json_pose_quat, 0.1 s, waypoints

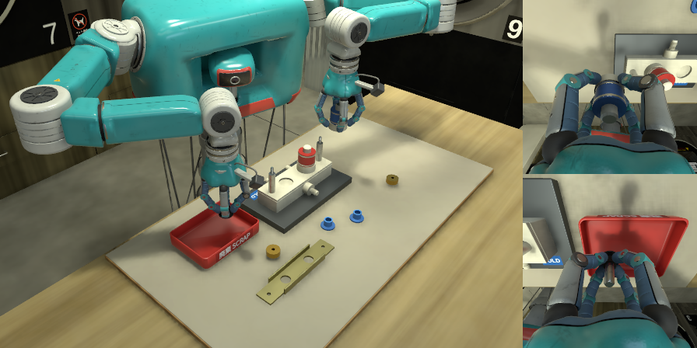R 428 -205 852, 0 0 -100, -49 -87 0, 13, tips 0 -13 123, 13 0 123, 0 14 123, -14 0 123. L 376 111 927, 0 0 -100, 87 -49 0, 35, tips 0 24 124, 25 0 123, 0 -25 124, -24 0 123. Base. Camera 1110 -539 1477, -69 42 -58, 52 85 -1
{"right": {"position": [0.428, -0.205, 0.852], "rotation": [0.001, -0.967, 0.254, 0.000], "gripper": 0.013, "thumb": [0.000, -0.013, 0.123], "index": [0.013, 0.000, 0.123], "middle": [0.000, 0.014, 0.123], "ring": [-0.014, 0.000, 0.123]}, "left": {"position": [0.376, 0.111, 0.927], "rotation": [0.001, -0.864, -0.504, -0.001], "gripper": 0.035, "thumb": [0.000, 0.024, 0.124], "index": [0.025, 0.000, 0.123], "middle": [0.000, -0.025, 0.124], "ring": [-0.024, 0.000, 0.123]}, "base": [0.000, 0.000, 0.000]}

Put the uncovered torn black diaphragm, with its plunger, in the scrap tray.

{"right": {"position": [0.428, -0.206, 0.845], "rotation": [0.002, -0.966, 0.258, 0.000], "gripper": 0.000, "thumb": [0.000, -0.009, 0.121], "index": [0.007, 0.000, 0.120], "middle": [0.000, 0.008, 0.120], "ring": [-0.006, 0.000, 0.120]}, "left": {"position": [0.377, 0.111, 0.927], "gripper": 0.021, "thumb": [0.000, 0.013, 0.120], "index": [0.014, 0.000, 0.118], "middle": [0.000, -0.010, 0.118], "ring": [-0.011, 0.000, 0.118]}, "base": [-0.001, 0.000, 0.000]}
